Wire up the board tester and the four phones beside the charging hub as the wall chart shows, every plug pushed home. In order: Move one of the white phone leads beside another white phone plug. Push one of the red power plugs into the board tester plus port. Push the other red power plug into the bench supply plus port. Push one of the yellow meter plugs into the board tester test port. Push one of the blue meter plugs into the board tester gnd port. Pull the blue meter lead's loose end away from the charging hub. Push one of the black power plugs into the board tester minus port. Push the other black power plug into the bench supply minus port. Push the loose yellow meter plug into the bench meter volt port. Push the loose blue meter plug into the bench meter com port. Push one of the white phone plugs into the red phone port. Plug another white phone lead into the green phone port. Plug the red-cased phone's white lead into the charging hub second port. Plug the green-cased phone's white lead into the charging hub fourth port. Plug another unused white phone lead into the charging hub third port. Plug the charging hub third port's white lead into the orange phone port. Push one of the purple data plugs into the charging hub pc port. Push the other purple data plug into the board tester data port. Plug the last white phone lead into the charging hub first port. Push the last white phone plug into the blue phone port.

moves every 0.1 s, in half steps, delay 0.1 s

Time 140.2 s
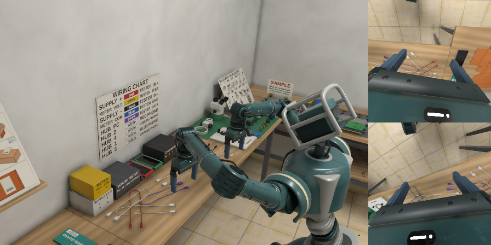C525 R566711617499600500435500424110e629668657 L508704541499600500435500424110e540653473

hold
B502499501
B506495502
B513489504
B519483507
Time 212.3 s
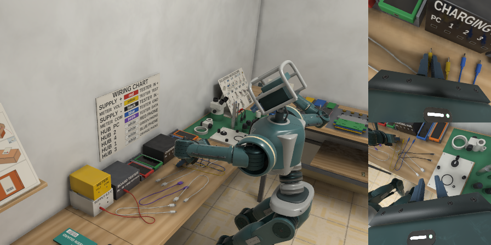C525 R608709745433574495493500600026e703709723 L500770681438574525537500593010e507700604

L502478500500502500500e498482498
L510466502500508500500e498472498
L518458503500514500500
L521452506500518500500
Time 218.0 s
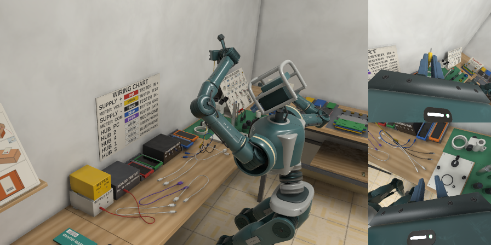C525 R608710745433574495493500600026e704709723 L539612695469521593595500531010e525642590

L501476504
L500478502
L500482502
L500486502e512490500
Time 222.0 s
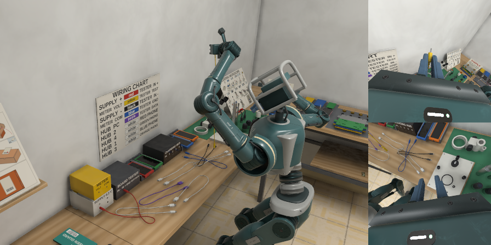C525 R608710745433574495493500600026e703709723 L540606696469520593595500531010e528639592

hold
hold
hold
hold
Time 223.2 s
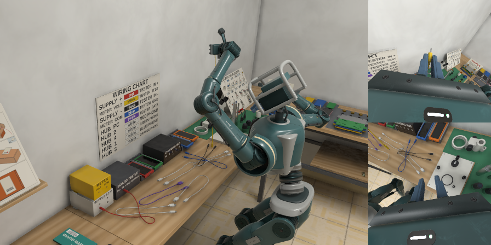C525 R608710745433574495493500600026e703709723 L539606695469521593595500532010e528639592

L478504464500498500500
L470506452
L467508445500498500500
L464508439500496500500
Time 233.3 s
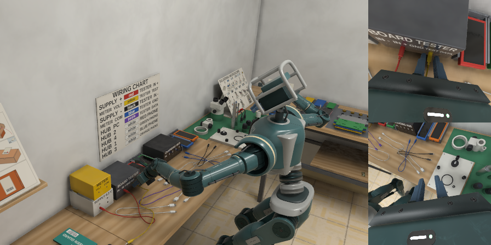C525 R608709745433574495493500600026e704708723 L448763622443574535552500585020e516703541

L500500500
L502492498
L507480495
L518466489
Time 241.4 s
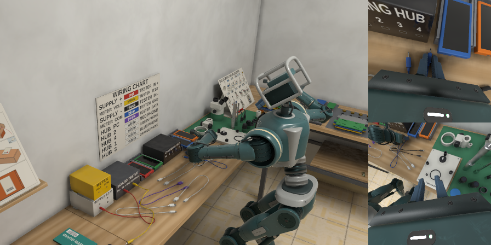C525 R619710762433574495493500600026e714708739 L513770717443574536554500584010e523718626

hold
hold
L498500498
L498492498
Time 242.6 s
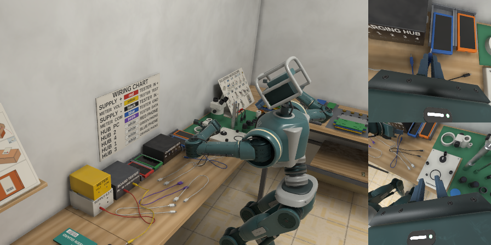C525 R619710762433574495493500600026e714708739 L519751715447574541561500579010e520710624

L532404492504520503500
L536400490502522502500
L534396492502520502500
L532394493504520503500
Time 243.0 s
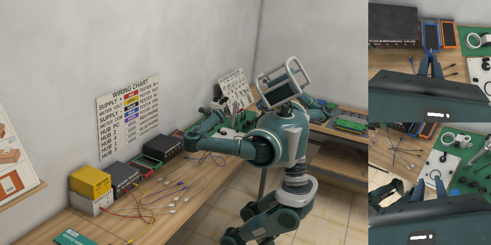C525 R619709762433574495493500600026e714708739 L526730713452572550572500569010e517700621

L528394493506520503500e497444485
L523392494507520505500
L519390495511518508500
L515390497513514508500
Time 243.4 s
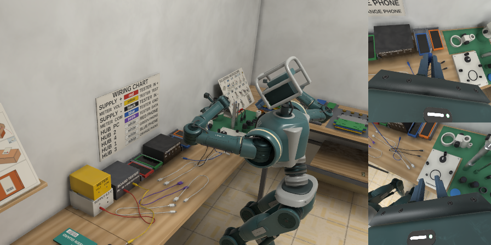C525 R619709762433574495493500600026e714708739 L532707712458568560582500558010e517688618

L509388497515512509500
L504388499515512509500
L498388500515510509500
L493386503517508509500
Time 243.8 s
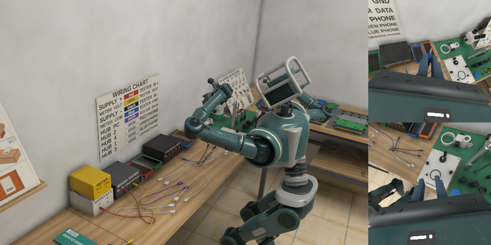C525 R619710762433574495493500600026e714708739 L534682711460558571587500550010e517679615

L489386504520504512500
L487386504522502512500e510460490
L485388503522500512500
L483396503521500510500
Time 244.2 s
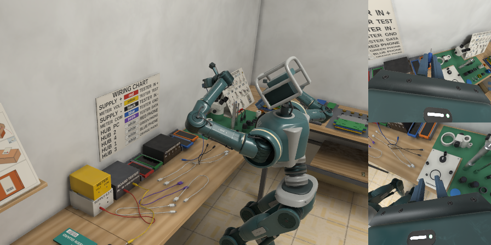C525 R619710762433574495493500600026e714708739 L532657712457544579588500547010e519670613

L483410505519500509500
L485422503515500509500
L487432502513498506500
L489440502513500506500
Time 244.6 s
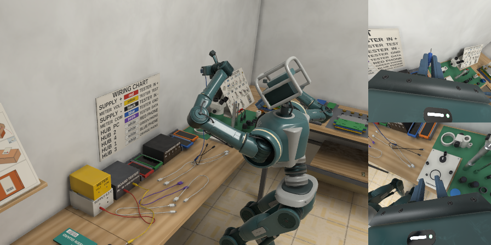C525 R619710762433574495493500600026e714708739 L528638712455531584588500547010e521665613

L489448502511500506500
L492454501509500506500
L494466501508500503500
L496480501
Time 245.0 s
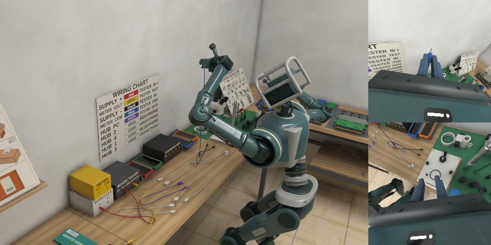C525 R619710762433574495493500600026e714708739 L527627712454522586588500547010e523661613

L498490502502500500500
hold
hold
hold
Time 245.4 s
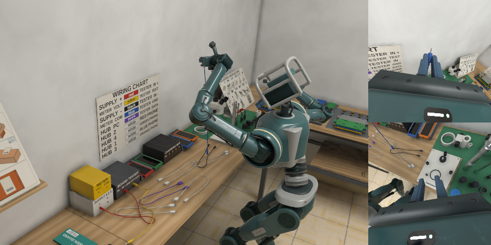C525 R619710762433574495493500600026e714708739 L526626713454521586588500547010e523661614

hold
hold
hold
hold
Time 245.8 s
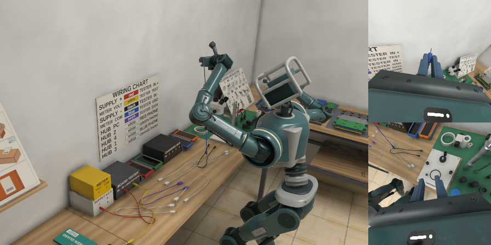C525 R619710762433574495493500600026e714708739 L526626713454521586588500547010e523661614

hold
hold
hold
hold
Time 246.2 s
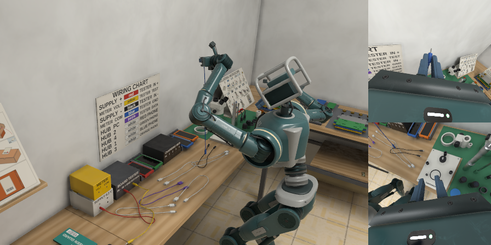C525 R619710762433574495493500600026e714708739 L526626713454521586588500547010e523661614

hold
hold
hold
hold
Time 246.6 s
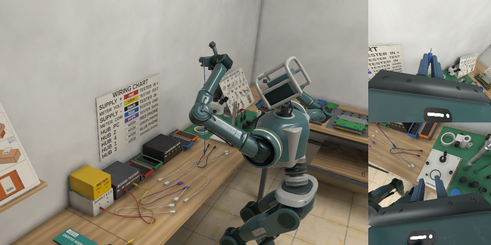C525 R619710762433574495493500600026e714708739 L526626713454521586588500547010e523661614

hold
hold
hold
hold
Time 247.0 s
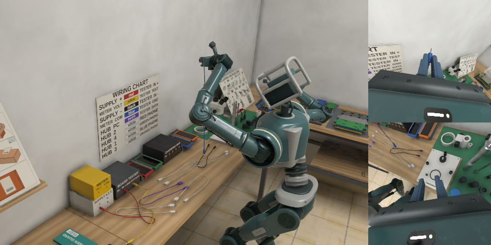C525 R619710762433574495493500600026e714708739 L526626713454521586588500547010e523661614

hold
hold
hold
hold
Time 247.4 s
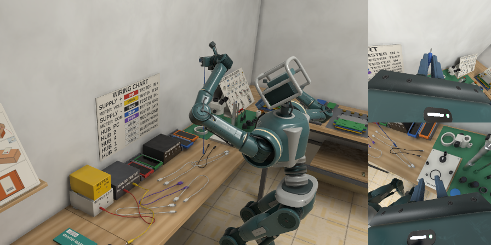C525 R619710762433574495493500600026e714708739 L526626713454521586588500547010e523661614

hold
hold
hold
hold
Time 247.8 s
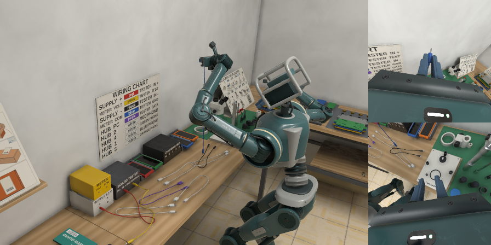C525 R619710762433574495493500600026e714708739 L526626713454521586588500547010e523661614

hold
hold
hold
hold
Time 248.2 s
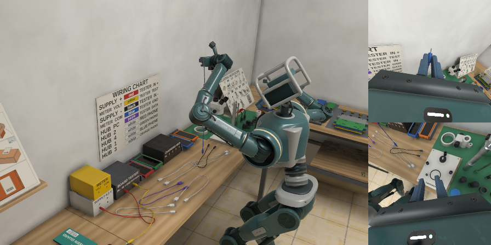C525 R619710762433574495493500600026e714708739 L526626713454521586588500547010e523661614

hold
hold
hold
hold
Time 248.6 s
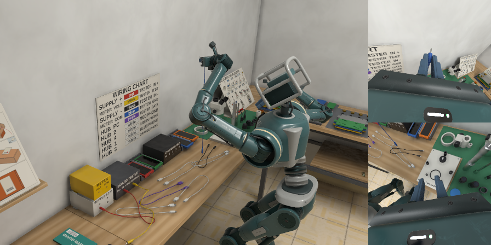C525 R619710762433574495493500600026e714708739 L526626713454521586588500547010e523661614

hold
hold
hold
hold
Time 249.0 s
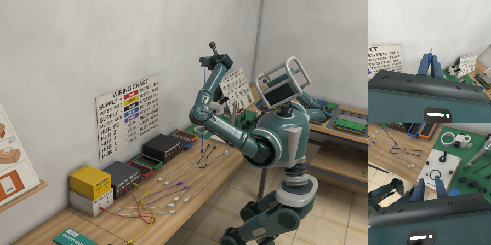C525 R619710762433574495493500600026e714708739 L526626713454521586588500547010e523661614

hold
hold
hold
hold
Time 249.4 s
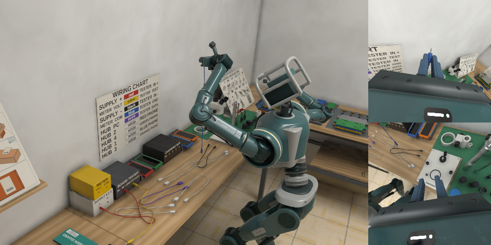C525 R619710762433574495493500600026e714708739 L526626713454521586588500547010e523661614

hold
hold
hold
hold
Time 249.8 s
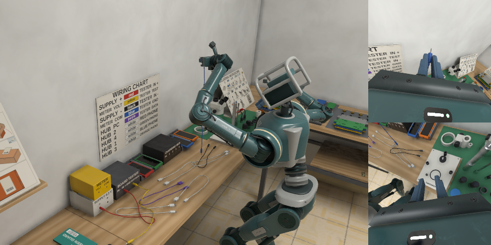C525 R619710762433574495493500600026e714708739 L526626713454521586588500547010e523661614

hold
hold
L500500498
L501500494500498500500
L504500489500494500500
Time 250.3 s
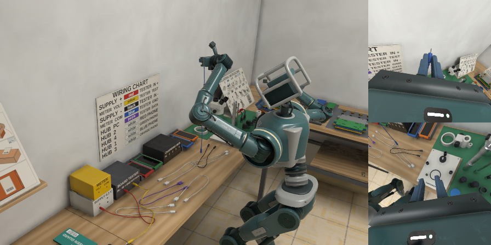C525 R619710762433574495493500600026e714708739 L526626712454521586588500547010e523661614

L508500477500488500500
L510500467500484500500
L512500455500480500500
L513498450500478500500
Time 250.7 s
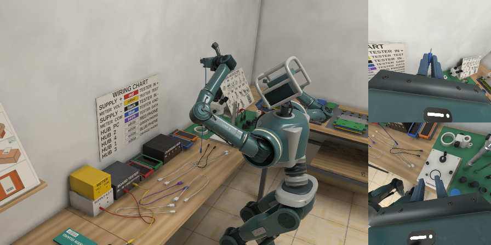C525 R619710762433574495493500600026e714708739 L528626708447521582584500554010e524659612

L515498448500476500500
L515498448500476500500
L515500450500478500500
L515502450498478500500e517472485
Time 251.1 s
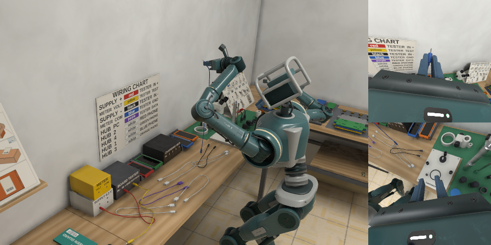C525 R619710762433574495493500600026e714708739 L531626697434520572574500568010e526654609

L517506448498476500500e522464478
L516514446498476500500e524460468
L509526449498478500500e522466457
L501538451498482498500e519474451
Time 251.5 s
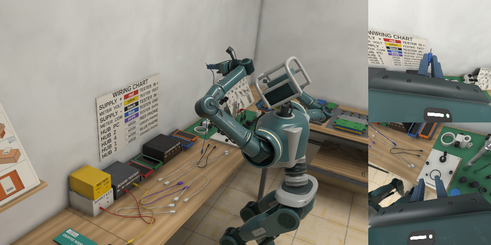C525 R619709762433574495493500600026e714708739 L535627686423521560561500579010e530647604

L487546457495488493500e512486443
L476550461494492491500e506496442
L470556466494496489500e493514450
L465562469494500489500e479532458
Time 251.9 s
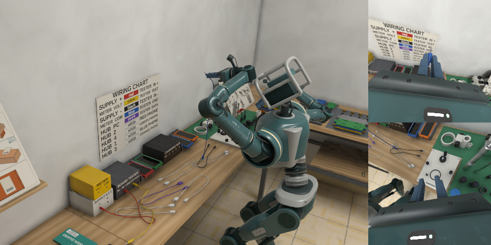C525 R619710762433574495493500600026e714708739 L533637676418525551553500585010e533643592

L459572468494500489500e473546457
L451584465492500488500e472556450
L445590458490500486500e474566439
L437594452489500484500e480572429
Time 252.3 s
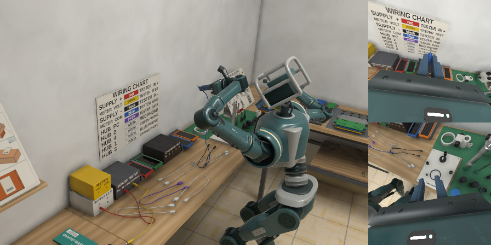C525 R619710762433574495493500600026e714708739 L524652669420534549552500585010e528653581

L434594448489500484500
L433590445491500484500
L431590445491500484500
L431590445489500484500
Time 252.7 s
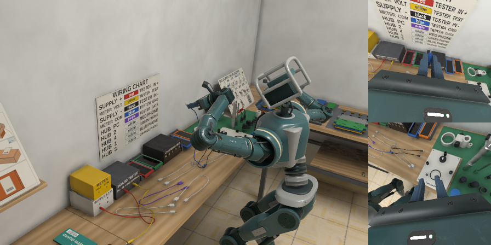C525 R619710762433574495493500600026e714708739 L510673658425547546553500585010e526669565

L431592445489500484500
L431590445491500484500
L433592445491500484500
L435592446491500484500
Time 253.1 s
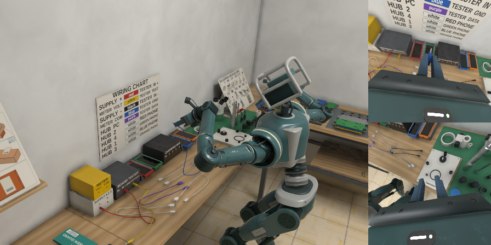C525 R619709762433574495493500600026e714708739 L495692646432559543553500585010e531683551

L435592446492500486500
L435592446494500491500
L437592446493500493500
L438594448493498493500
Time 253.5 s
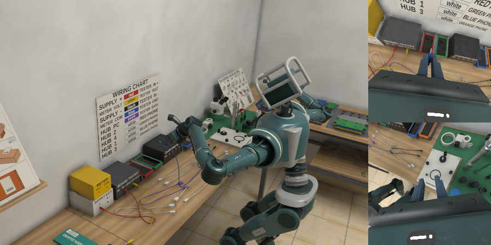C525 R619709762433574495493500600026e714708739 L480713634438568539553500585010e537691543

L440594449496498491500
L442596449496500491500
L445588454
L450582461498500498500
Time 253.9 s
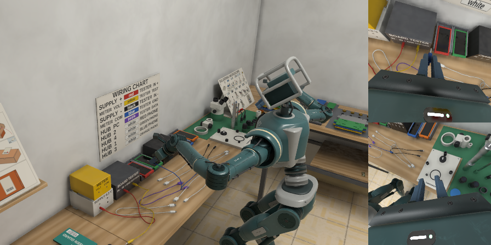C525 R619709762433574495493500600026e714708739 L467733622442573536552500585010e540694540

L455576470
L459570478e483506513
L462562483e481502517
L464552483
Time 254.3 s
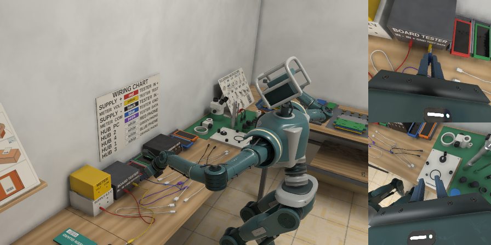C525 R619709762433574495493500600026e714708739 L456752614443574535552500585010e537696543

L472544485
L480536488
L484526497
L487522502
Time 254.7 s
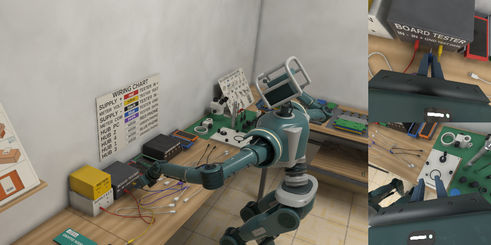C525 R619710762433574495493500600026e714708739 L450760612443574535552500585010e535697545

L489514504
L491506504
hold
hold
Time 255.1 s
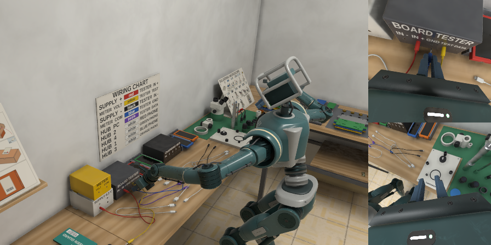C525 R619710762433574495493500600026e714708739 L448763612443574535552500585010e533698547

hold
L500500502
hold
hold
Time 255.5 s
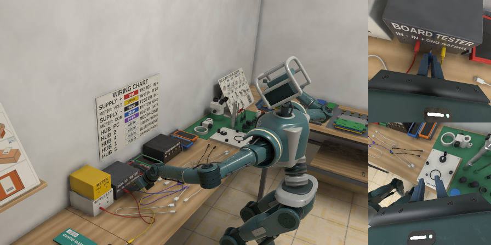C525 R619710762433574495493500600026e714708739 L448763613443574535552500585010e533698547

hold
hold
L496498501
L491498503
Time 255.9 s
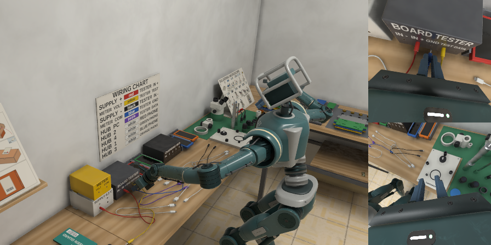C525 R619710762433574495493500600026e714708739 L448763613443574535552500585010e533698548

L489498504
L491500504
L491500504
L493500505
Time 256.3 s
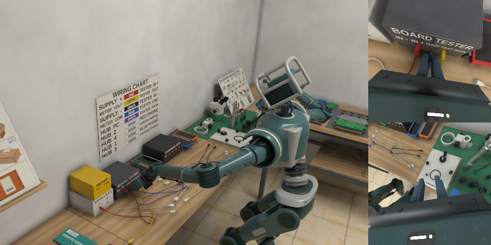C525 R619710762433574495493500600026e714708739 L446763613443574535552500585010e532699549

hold
hold
hold
L493500505
